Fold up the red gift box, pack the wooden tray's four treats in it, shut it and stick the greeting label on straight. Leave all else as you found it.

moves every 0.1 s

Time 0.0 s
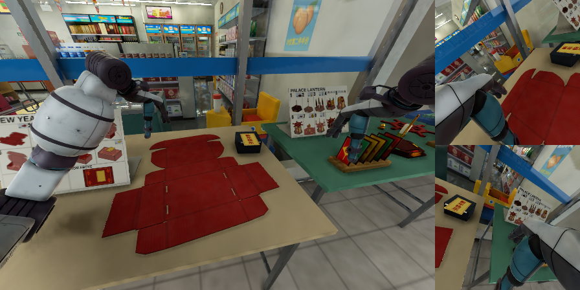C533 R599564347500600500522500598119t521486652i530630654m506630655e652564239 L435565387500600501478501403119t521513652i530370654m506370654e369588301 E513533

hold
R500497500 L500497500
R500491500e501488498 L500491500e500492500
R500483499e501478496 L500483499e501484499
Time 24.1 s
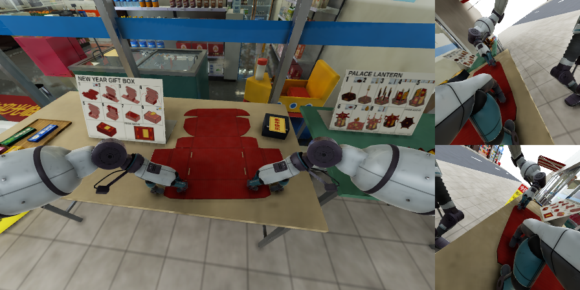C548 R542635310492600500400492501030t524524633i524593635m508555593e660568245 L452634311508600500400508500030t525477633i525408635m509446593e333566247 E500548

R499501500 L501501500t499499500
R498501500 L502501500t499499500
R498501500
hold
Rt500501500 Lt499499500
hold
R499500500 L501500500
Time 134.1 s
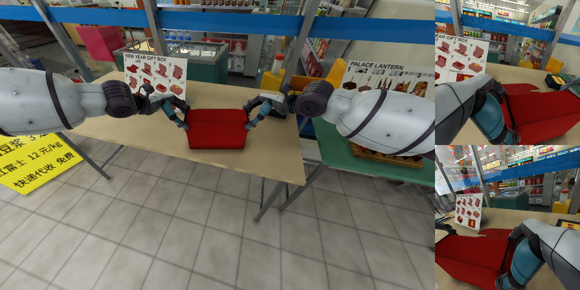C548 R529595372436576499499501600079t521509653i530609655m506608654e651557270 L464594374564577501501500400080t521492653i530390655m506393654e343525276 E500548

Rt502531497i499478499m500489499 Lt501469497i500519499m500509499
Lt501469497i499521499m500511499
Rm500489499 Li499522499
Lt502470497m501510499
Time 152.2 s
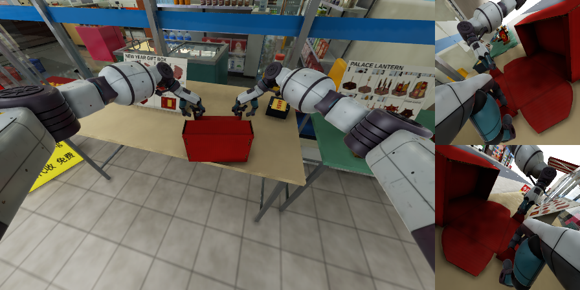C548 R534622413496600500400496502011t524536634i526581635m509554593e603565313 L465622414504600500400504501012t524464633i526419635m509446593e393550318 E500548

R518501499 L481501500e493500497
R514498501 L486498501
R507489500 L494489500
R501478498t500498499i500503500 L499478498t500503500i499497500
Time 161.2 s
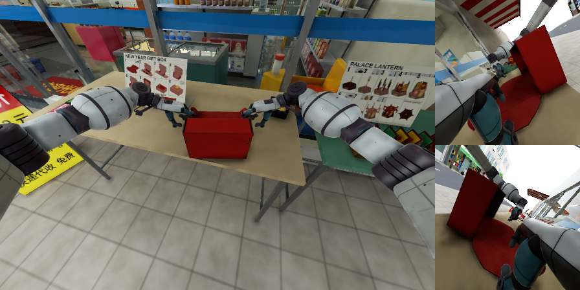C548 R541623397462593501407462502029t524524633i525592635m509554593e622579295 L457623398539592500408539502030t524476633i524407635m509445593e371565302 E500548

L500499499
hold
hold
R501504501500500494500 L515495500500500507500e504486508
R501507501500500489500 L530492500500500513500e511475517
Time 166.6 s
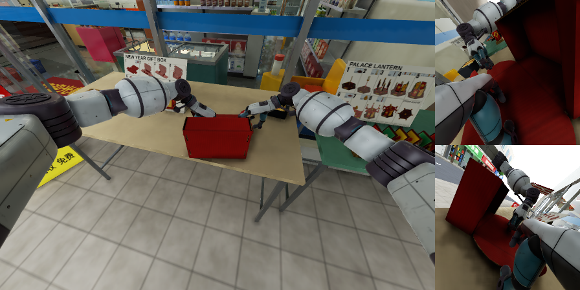C548 R539627398469595501405469503031t524522634i524593635m509555593e619579299 L484634400502600500400502503030t524477633i525409635m509445593e392554318 E500548

R487486501500500507500t500505497 Lt500499500
R488492501500499504500t500504497 Li498489505
R491500501
R494505501499500501500
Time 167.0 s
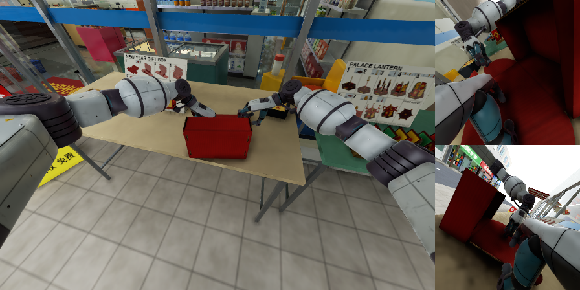C548 R536622399463593502407463502027t524526630i524593635m509555593e619579299 L484634400502600500400502503029t524476633i525408635m509445593e392555318 E500548

Rt500501501
Rt500500501
R494504501t500499502 Li498489505
R488499501t500499503
R480493502t500499503
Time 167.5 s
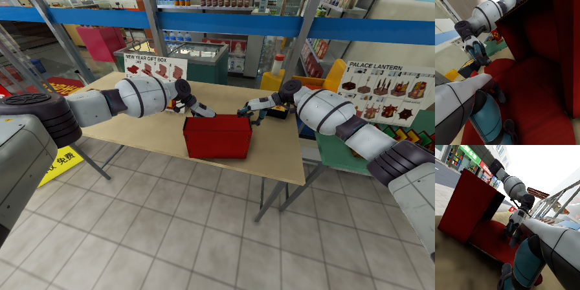C548 R536621398463593502407463503027t524526631i524593635m509555593e619578299 L484634400502600500400502503029t524476633i525408635m509445593e392555318 E500548

R473492502t500499503
R470496502t500500502i500498500 Li498488504
R472504502
R474512502t501504501i501494498m500500497e488505506
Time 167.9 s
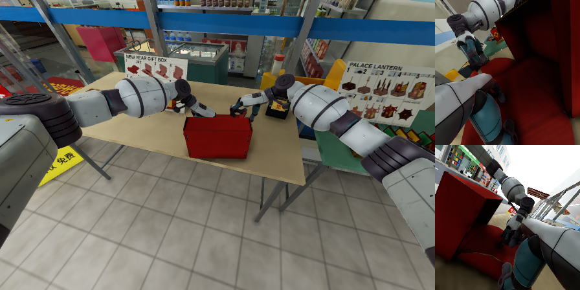C548 R525616399464593502407464503024t524528631i525591635m509555593e616578302 L484634400502600500400502503030t524476633i524406635m509445593e392555319 E500548

R476517502500500505500t501508501i502489497m500499496e489511503
R478520502500500509500t501507501i502488497m500500496
R481518502500500511500t501504500i501495499m500500496
R484517502500500510500t500502500i500499501m500500496 Li498491505
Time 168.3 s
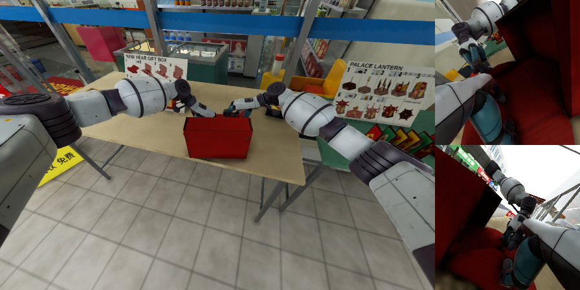C548 R515621399455589502411455502010t525536631i527580632m509554588e611584302 L484634400502600500400502503030t524476633i525406635m509445593e392555318 E500548

R487520502500500508500t500501501m500500496
R491522501500500505500t500502501i500498501
R495524501500500503500t500503500i500496500
R497522502t500504499i500495499
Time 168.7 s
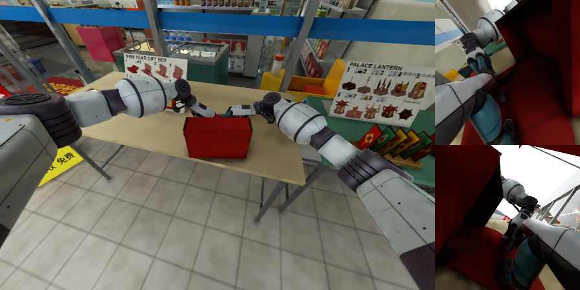C548 R511629399447585502415447502007t525539632i526578633m509554584e606591301 L484634400502600500400502503030t524476633i525407635m509445593e392555318 E500548

R499520502t500505499i501495499
R498521501t500504500i501495499e496505500
R497521501t500503500i501495499 L501513500
R495520501t499494505i499503503m500501508 L501510500
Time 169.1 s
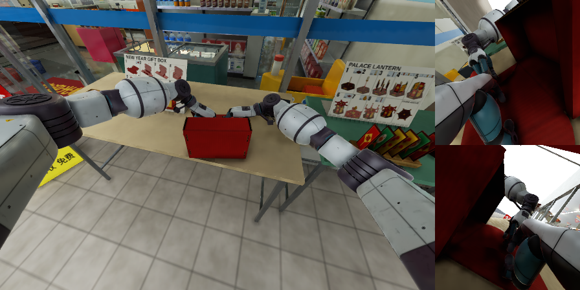C548 R512630400449586503414449502000t525547629i528572632m509554584e607590302 L484634400502600500400502503029t524476633i524408635m509445593e392555319 E500548

R494520501t499491506 L501498500
Rt499489506m500500507 L498486501i498490504
Rt499489506m500500502 L481485503500500500500
Rt498488505m500499501 L462490505500500498500i501507497e477495489
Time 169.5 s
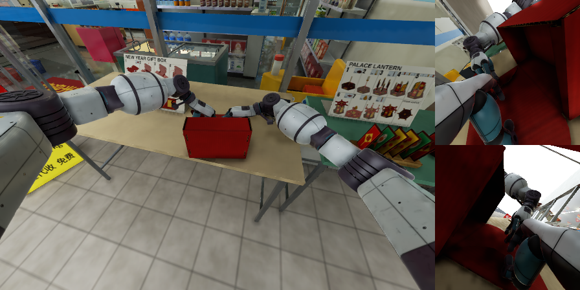C548 R512630400450587503413450502000t525545631i526576635m509555592e606590302 L483629400501600500400501503034t524476633i523398640m509445593e389552317 E500548

Rt498487505 L451498504499500496500i502509496e473500485
Rt497487505 L451499504499500496500i502508496e474502484
Rt497487505 L455504504499500496500e479507486
R497522501 L463508505499500496500e484509487
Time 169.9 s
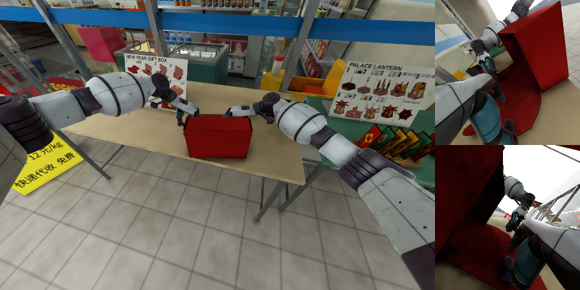C548 R512630400451587503413451503003t525542633i526577635m509554593e607590302 L461627400507600501400507503030t524476633i525407635m509445593e378553311 E500548

Rt497488504 L478509505e492505493
Rt497487504 L493507504
L500504504
hold
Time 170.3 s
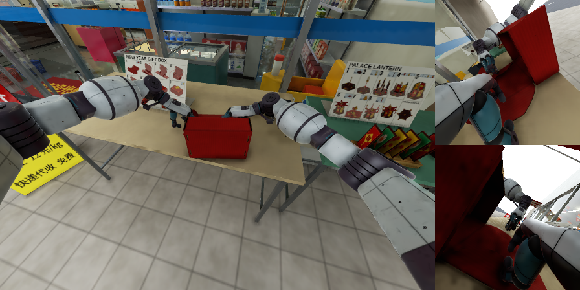C548 R511630400451587503413451503003t525541633i526577635m509554593e607590302 L455628401509600500400509503030t524476633i525407635m509445593e376555309 E500548

Rt497486504
hold
L500504504
Rt497486504 L500505506
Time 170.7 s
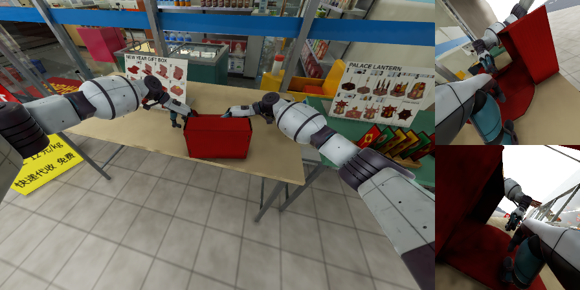C548 R511629400451587503413451503004t525541633i526577635m509554593e607589302 L455628401509600500400509503030t524476633i525407635m509445593e376555310 E500548

L500507507
hold
Rt497485504
hold
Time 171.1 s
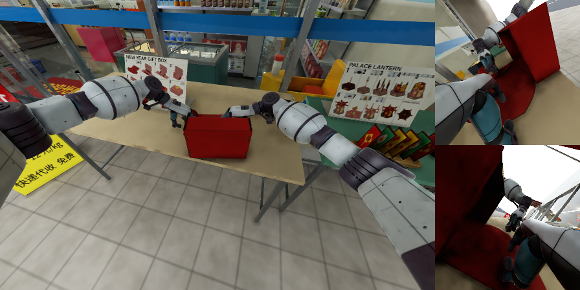C548 R511629400451587503413451503004t525541633i526577635m509554593e607589302 L455629402509600500400509503030t524476633i525407635m509445593e377556310 E500548

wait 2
Rt497485504
Rt497485503
hold
Rt497486502
Rt498487502 L501506504
R500522502t498488502 L501512504
R500521502 L500519504
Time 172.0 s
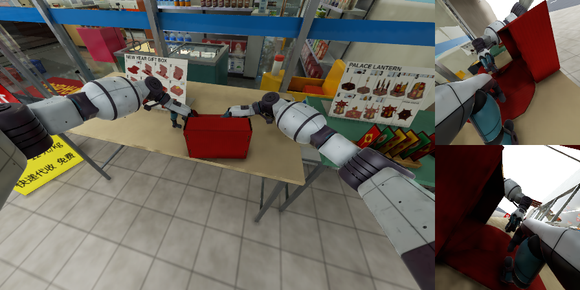C548 R511629400451587503413451503004t525541630i526577635m509554593e607589303 L455631402509600500400509503030t524476633i525407635m509445593e377556310 E500548

R500520501 L500519504
L501515503
Rt498488503
L501508502
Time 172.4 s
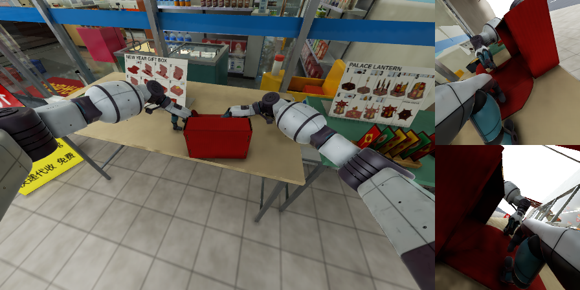C548 R511629400451587503413451502004t524541630i526577635m509554593e607590302 L455634402508600500400508503029t524476633i525407635m509445593e378559310 E500548

Rt499488503
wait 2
Rt500488503 L505506502i499500501
L510505502t499501502
L513505502e505499504
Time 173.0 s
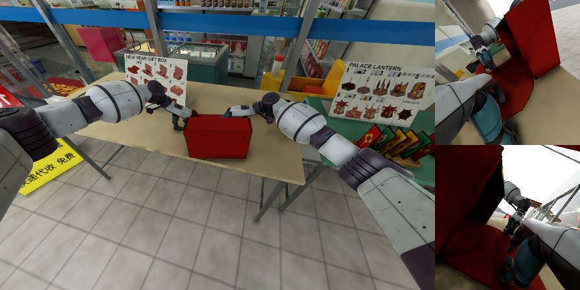C548 R511629400451587503413451502004t525541630i526577635m509554593e607590302 L457634402508600500400508503029t524476633i524408635m509445593e379559310 E500548

L512505502t500501501
L509505502
hold
hold
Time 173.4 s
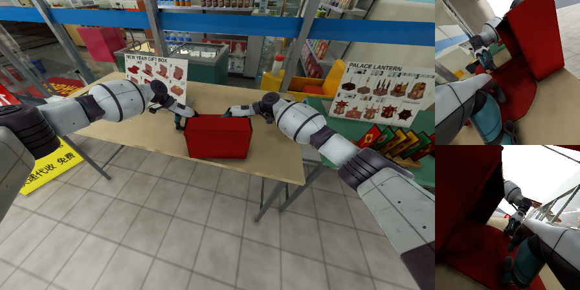C548 R511629400451587503413451502005t525540630i526577635m509554593e607590302 L459634402508600500400508503031t524478634i524407636m509445593e380558311 E500548

Rt500488503 Lt500498499
hold
Lt500497499
R500521501 Lt501497499
Rt501488504
L505503502499500498500t501497499
L505500502499500495500t501496499
